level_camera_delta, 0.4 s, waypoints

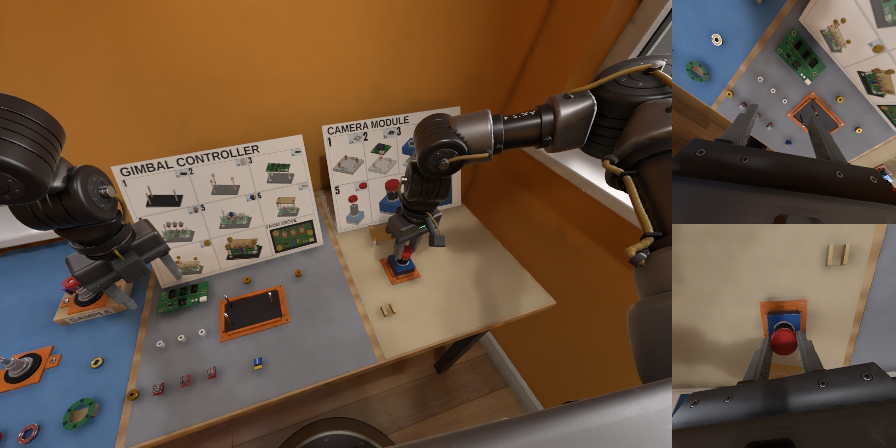R 169 514 400, 0 100 0, -89 0 -46, 34. L -325 420 244, 0 100 -1, 68 0 74, 70. Base. Camera 592, 0 73 69, 100 0 0

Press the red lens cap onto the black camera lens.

R500513500500500500490 L500500500 B500500500
